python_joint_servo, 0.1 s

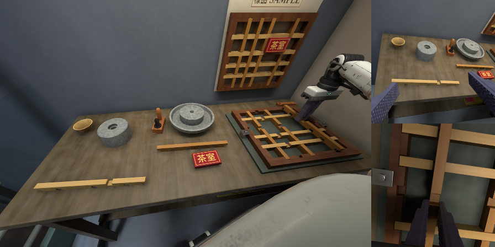R joints 83 81 -76 38 -96 93 155, 325 -762 850, 0 0 -100, 31 95 0, 16. L joints -15 66 88 129 -52 101 27, 273 334 1132, 64 -54 -55, -39 -84 38, 128. Torso joints 272. Base. Head -26 42. Camera 145 -35 1247, 67 -32 -67, -43 -90 0
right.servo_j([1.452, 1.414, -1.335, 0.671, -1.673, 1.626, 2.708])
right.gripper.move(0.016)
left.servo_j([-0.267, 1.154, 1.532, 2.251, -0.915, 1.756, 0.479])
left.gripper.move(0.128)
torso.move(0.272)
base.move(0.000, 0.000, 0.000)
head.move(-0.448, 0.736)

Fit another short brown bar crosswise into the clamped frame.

right.servo_j([1.425, 1.410, -1.341, 0.664, -1.650, 1.601, 2.703])
right.gripper.move(0.000)
left.servo_j([-0.268, 1.158, 1.531, 2.253, -0.916, 1.752, 0.482])
